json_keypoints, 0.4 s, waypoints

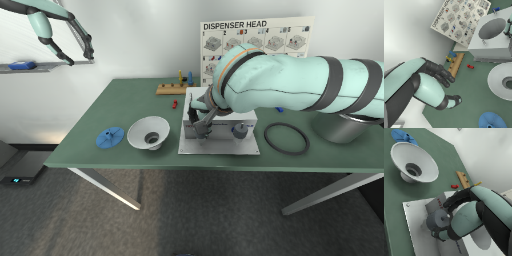R 510 45 113, 0 0 -100, 77 64 0, 43, tips 12 11 105, 20 67 106, 6 67 105. L 529 312 286, 0 0 -100, -91 42 0, 26, tips 12 -20 104, 21 -58 106, 5 -59 106. Base. Camera 258 16 392, 65 14 -75, 15 -99 -5
{"right": {"points": [510.1, 45.0, 232.7, 485.7, 25.0, 112.7, 534.3, 65.3, 112.7], "thumb": [12.5, 11.1, 104.7], "index": [20.0, 66.9, 105.7], "middle": [5.6, 66.8, 104.7]}, "left": {"points": [529.1, 311.7, 405.9, 508.4, 321.2, 285.9, 549.9, 302.2, 285.9], "thumb": [12.3, -20.0, 104.3], "index": [20.6, -58.0, 105.6], "middle": [5.1, -58.5, 105.6]}, "base": [0.0, 0.0, 0.000]}

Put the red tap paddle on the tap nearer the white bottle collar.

{"right": {"points": [508.8, 45.6, 284.7, 484.7, 25.8, 164.7, 532.6, 65.5, 164.7], "thumb": [12.8, 11.1, 104.6], "index": [19.8, 66.9, 105.8], "middle": [5.4, 66.6, 105.6]}, "left": {"points": [528.8, 311.7, 406.0, 507.9, 321.5, 286.0, 549.9, 302.2, 286.1], "thumb": [12.2, -19.9, 104.3], "index": [20.6, -57.8, 105.6]}, "base": [0.2, 0.0, 0.000]}
